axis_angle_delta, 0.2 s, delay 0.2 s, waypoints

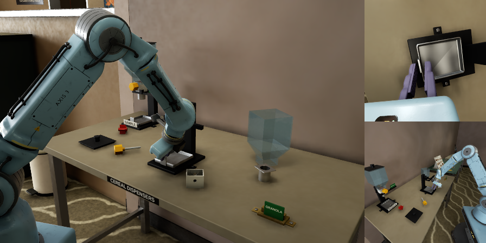R 493 -257 776, 40 37 -84, 88 -39 25, 16. Base. Camera -435 -568 1202, 92 25 -31, 27 -96 0

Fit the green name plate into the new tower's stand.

position: -2.2 -2.0 2.5
base: 0.0 0.0 0.1
